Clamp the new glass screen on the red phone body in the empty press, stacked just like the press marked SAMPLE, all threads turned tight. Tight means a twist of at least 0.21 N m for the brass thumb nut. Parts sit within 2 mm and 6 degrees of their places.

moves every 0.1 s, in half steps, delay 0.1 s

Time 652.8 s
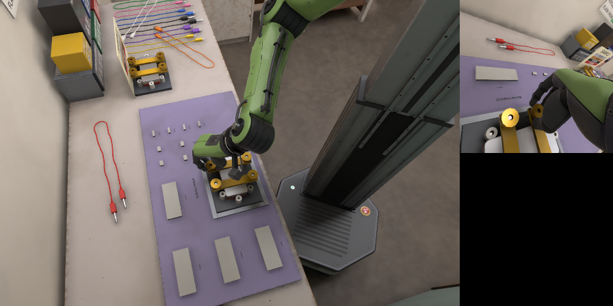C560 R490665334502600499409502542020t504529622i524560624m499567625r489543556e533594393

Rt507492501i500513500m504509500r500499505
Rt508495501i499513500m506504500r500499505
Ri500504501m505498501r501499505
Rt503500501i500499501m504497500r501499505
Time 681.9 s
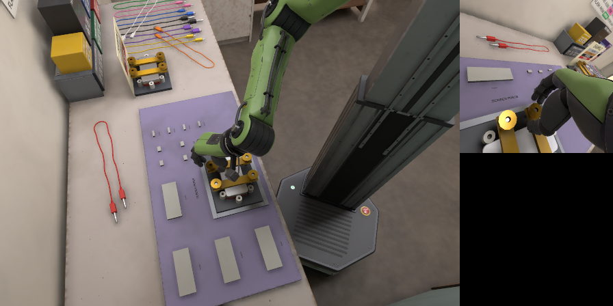C560 R490665336501600500413501549038t512520624i524574626m508573625r490540563e534595391

Rr500500501
R500500500r500500501
hold
R500500500500496500500
R501498502500478500500
R502496503499460498500
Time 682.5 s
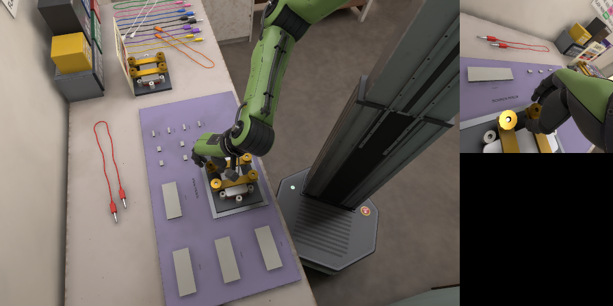C560 R490665335501600500413501549036t514521624i524573626m507573626r490540566e534595391

R502494503499450498500
R501494502499446498500
R500496500500446500500
R502500499500446500500
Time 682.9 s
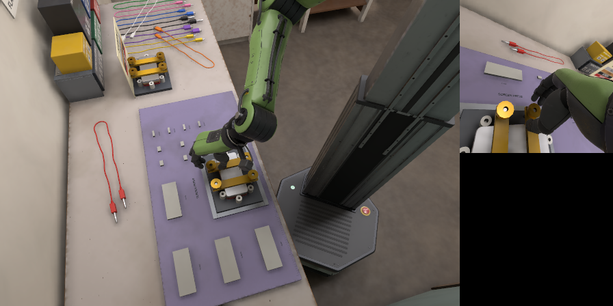C560 R490664336502600500402502518036t514521624i524573626m507573626r490540566e531589399

R502502499499448498500
R503504501497448499500
R501504502498448501500
R501504502500450500500
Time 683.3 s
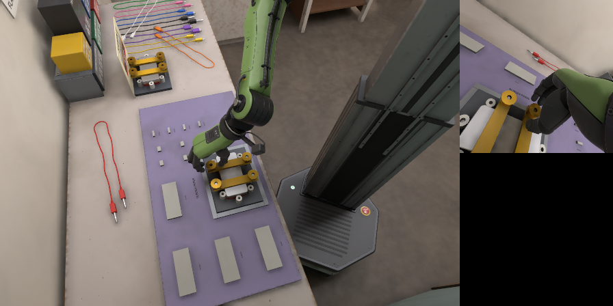C560 R491664336502600501402502480036t514521624i524573626m507573626r490540566e527580405

R500502500500468500500
hold
hold
R502500499500500500500
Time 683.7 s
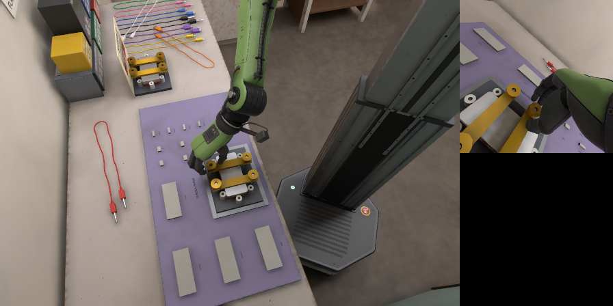C560 R490665336501600501410502457036t514521624i524573626m507573626r490540566e524575407

hold
R500500500
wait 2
Rt501505500i500495500m500495500
Ri500494500m500494500
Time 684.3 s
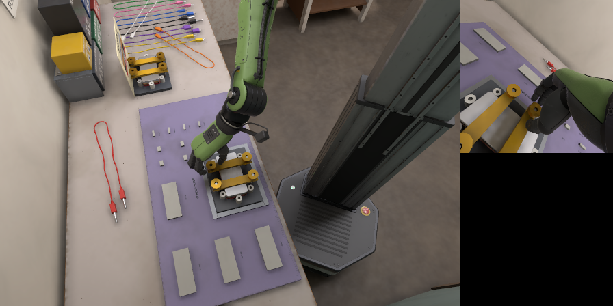C560 R491665336501600501410502457036t514521624i524573626m507572626r490540566e524575407

Rt500505500i500494500m500494500
Rt500505500i500494500m500494500
Rt500504500i500494500m500497500
Rt500505500i500496500m500499499
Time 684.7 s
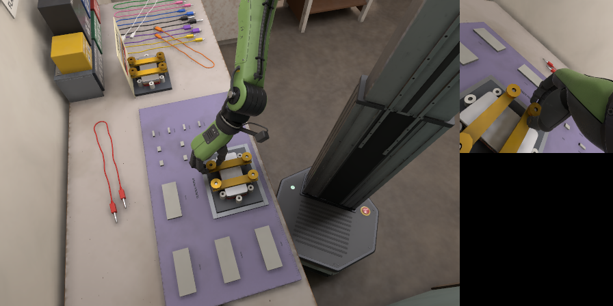C560 R490665336501600501410502457023t515528625i524565626m507566626r490540566e524575407

Rt501507498i499495498m499494498
Rt502524491i498487495m499486494r500501498
Rt503531487i497483494m499482493r500500497
hold
Rm499483493r500500497
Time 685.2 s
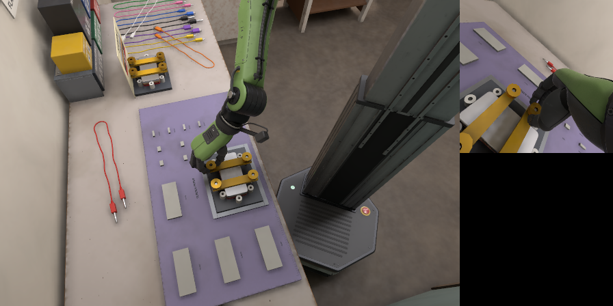C560 R490665336501600501410502457018t515530624i524563625m506564625r490540564e524575407

Rt503531487i497484494r500500497
Ri497483493
Rt504532485m500483492r500500497
Rt504533485i497482493
R501500502500504500500t504534484r500501497
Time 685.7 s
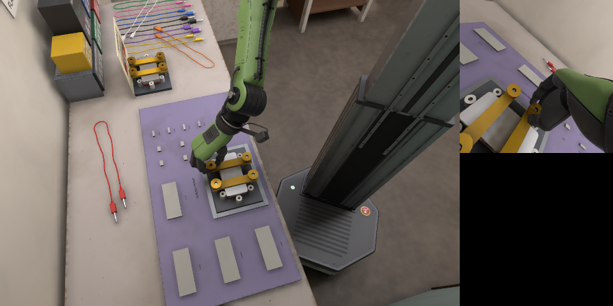C560 R490665336501600501410502457017t515530624i524562625m505563625r490540560e524575407

R500500500500526500500t504535484m500482492
R500498500500552500500i497481492m500482491r500501498
R500498500502566499500t506538481i497480492m500480490r500501499
R500500500502568499500t509540479i496479491m500479489
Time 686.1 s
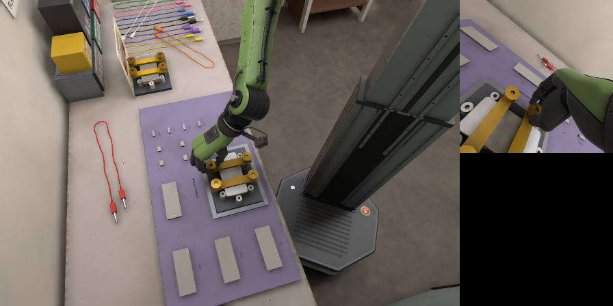C560 R491665336502600500404502473017t512531624i524562625m505564625r490541557e527579406

R498500501500568500500t512540479r500501499
R498500501500568500500t515540479m501478489
R499500506501570502500t519540479i497482492
R501498502501564502500
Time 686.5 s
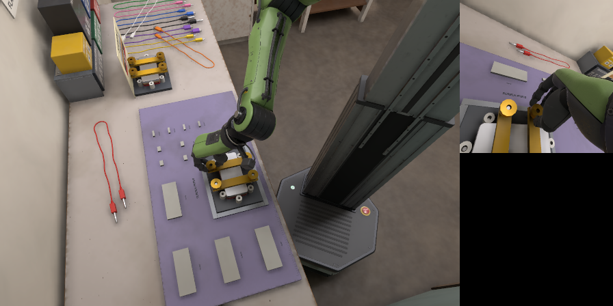C560 R490665335502600499402502521013t504532622i523560625m500561624r490543556e532590398

R501498497503542501500i496479491m505486493
Rt520538480i493479490
hold
Rt523538480
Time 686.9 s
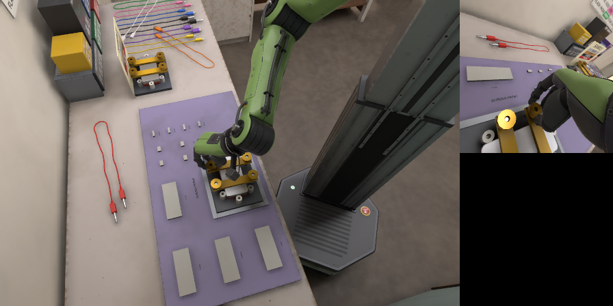C560 R490665336501600500413501549011t503534621i524561625m503559624r490543556e534595392

hold
Ri504477491m501490495
R497500492500500500500t511533482i505480492m501494496
Rt510534481i504476491m501492496
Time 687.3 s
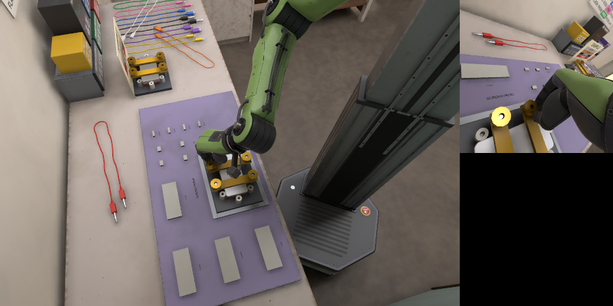C560 R492665338501600501414501550001t510539621i516561624m504549619r490543556e534595392

Rt509533482m500491496
Rm498488495
Rt505526484i495481491m496485493
Rt505527484i495482492m496484492
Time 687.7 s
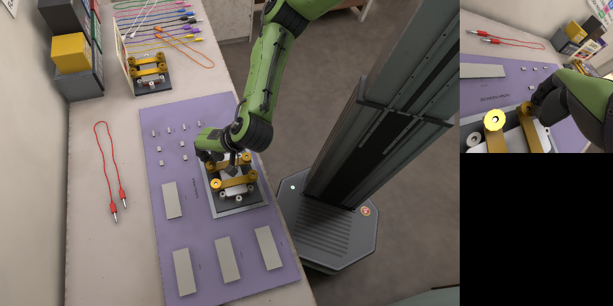C560 R490666341502600503414500551000t515548619i524554623m509554622r490543556e534595392

Rm496484492
Rt503517488i493482492m499489494
Rt502509493i493482492m500496498
Rt499495501i497491497m500507503r500499503
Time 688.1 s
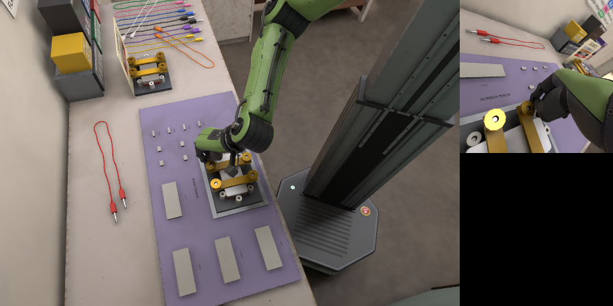C560 R491666340502600503414500552000t518560614i525556625m505543617r490543556e534595392

Rt499473508i501507501m500520508r500498508
Rt498461510i501515501m500529508
R502494482t498455511i502516501r500499506
Rt499449511i500511500m500519503r500500504
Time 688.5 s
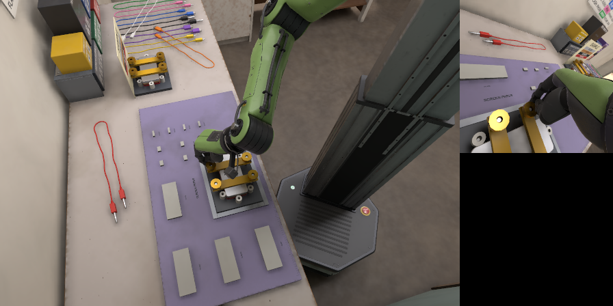C560 R490666339501600502414500551000t516558611i525563626m505555622r490541562e534595392

Rt501444511i499503500m501507501
Rt503440511
Rt503440510m501500500
Rt505440509i499499499
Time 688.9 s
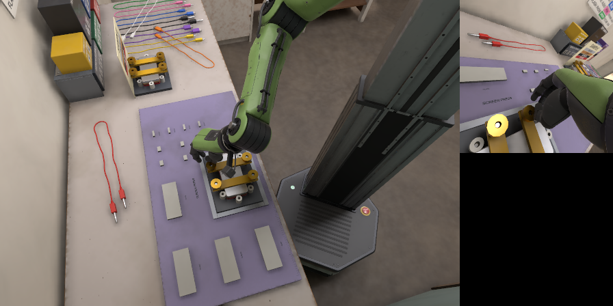C560 R489665339501600502414500551008t514550612i525573627m505574625r490541566e533594392

Rt507439509
Rt509439509m500499500
Rt511439508
Rt513439507
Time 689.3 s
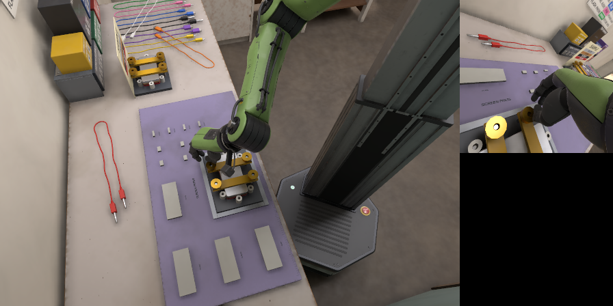C560 R488665340501600502414500551009t514549615i524572626m506573625r490541566e533594392

Rt514439506
R515506475t504464510i500493500m500495501
R509502477496494501500t499476508i500488500m500489500
R506498481495492503500t499481507i500492500m500489500
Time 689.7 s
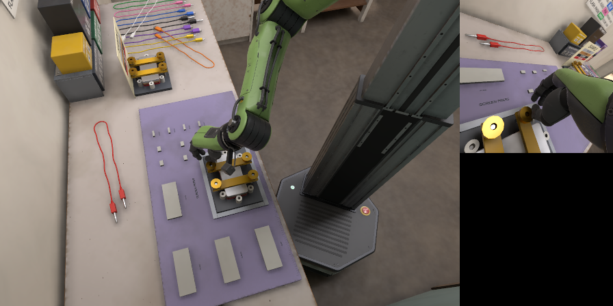C560 R489664340501600503414499551007t517549617i524571626m506572625r490541566e533594392

R502494489t500482508i500494500m500494500
R501488494498496504500t502481507i500497499m500499499
R502482496t503490505i499493498m500496498r500500498
R505480494499496503500t503481506i500499500m500499500r500499500
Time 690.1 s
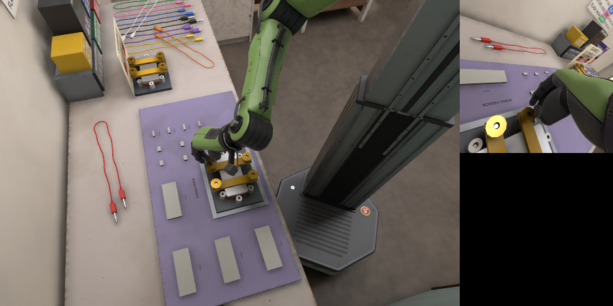C560 R488664340498600502413498549000t512550619i524561626m506562625r490541566e532592394

R508482490t504481506
R505486489t502478504i500509501m500507501r500500501
R503488491t500485500i500513500m500512500
R503490491t499492499
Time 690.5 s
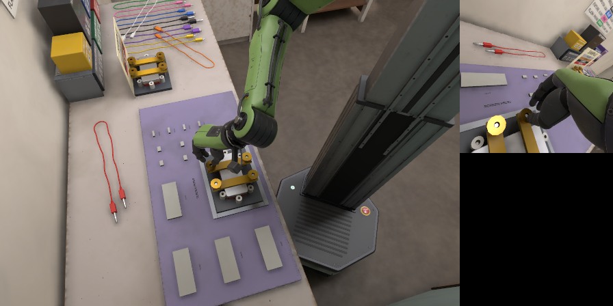C560 R489660338497600501412497547017t516529625i524561625m506562625r490540566e531591395

R505494489
R505496489
R504496492500502500500
R502498496
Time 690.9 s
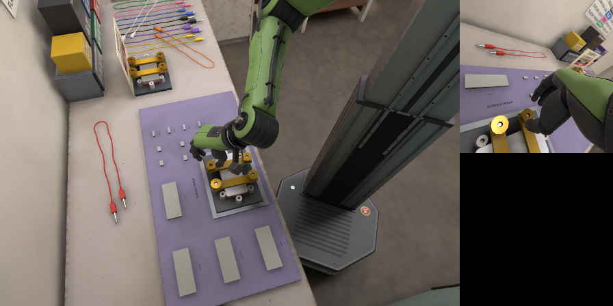C560 R490659337498600501412497547036t515521624i524572625m506572625r490540566e531592394

R499500498500500500500
hold
R500500500
R502494499
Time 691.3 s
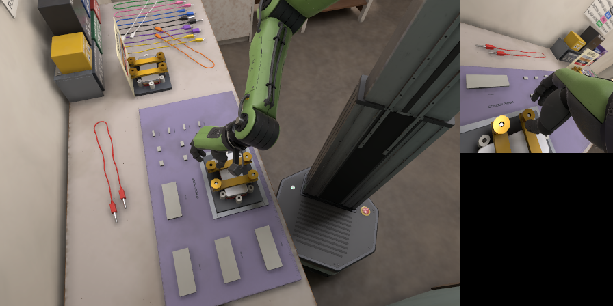C560 R490658336498600501412497548036t515521624i524572625m506572625r490540566e531592393

R502490499
hold
R501498502500500500500
hold
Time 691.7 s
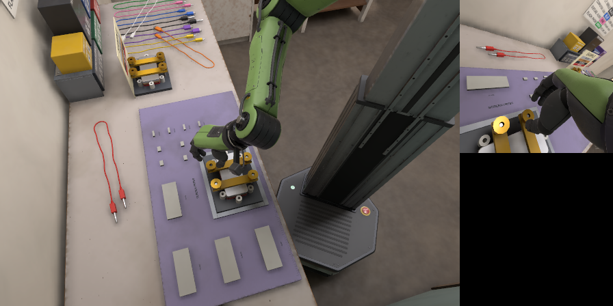C560 R490657336497600501412497548036t515521624i524572625m506572625r490540566e531592394

R500500500
B500500502
B500500511
B500500524
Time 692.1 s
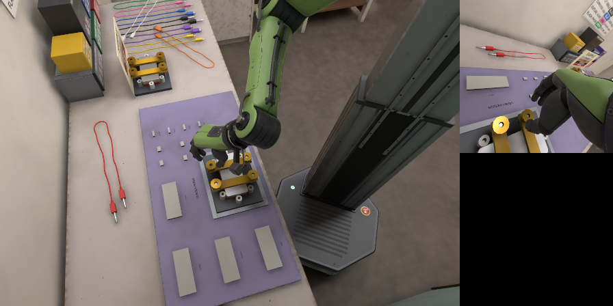C560 R490657336497600501412497548036t515521624i524572625m506572625r490540566e531592394

R501500497 B500500530
B500500522
R500500500
hold
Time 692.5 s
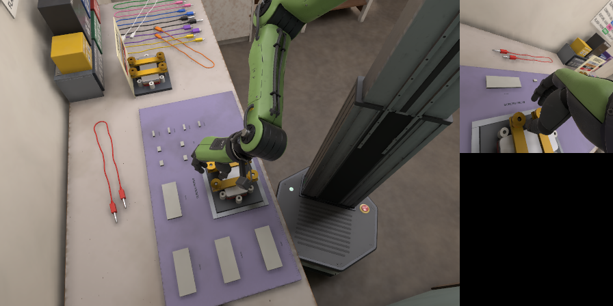C560 R492657327497600501409497542036t515521624i524572625m506572625r490540566e529592387

hold
hold
hold
hold
